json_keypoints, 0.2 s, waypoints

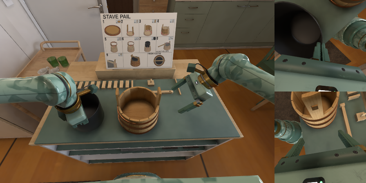R 414 -188 159, 0 56 -83, 100 0 0, 110. L 339 204 132, 3 2 -100, -86 -50 -3, 2. Base. Camera 135 -3 566, 62 -2 -78, -3 -100 0
{"right": {"points": [413.4, -255.4, 258.5, 348.8, -188.4, 158.8, 478.3, -188.3, 159.1]}, "left": {"points": [335.4, 202.0, 251.9, 329.1, 198.3, 131.6, 348.5, 209.5, 132.3]}, "base": [0.0, 0.0, 0.000]}

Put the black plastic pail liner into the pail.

{"right": {"points": [413.2, -255.2, 258.6, 348.4, -188.2, 158.9, 478.4, -188.1, 159.2]}, "left": {"points": [335.9, 201.9, 258.5, 330.6, 198.8, 138.2, 347.9, 208.9, 138.9]}}
